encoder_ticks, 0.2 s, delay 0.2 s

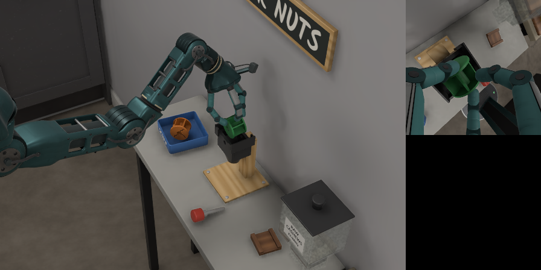R joints -2 62 68 -14 -90 149, 693 -81 272, 2 -51 -86, -96 -26 13, 34, tips 0 -31 152, 11 6 146, -28 16 152. Torso joints 712. Base. Camera -126 -974 1343, 45 57 -69, 78 -62 0
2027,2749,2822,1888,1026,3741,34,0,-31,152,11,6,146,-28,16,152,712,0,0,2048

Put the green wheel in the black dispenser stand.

2026,2742,2822,1892,1033,3738,20,0,-18,148,11,7,145,-11,6,145,712,0,0,2048
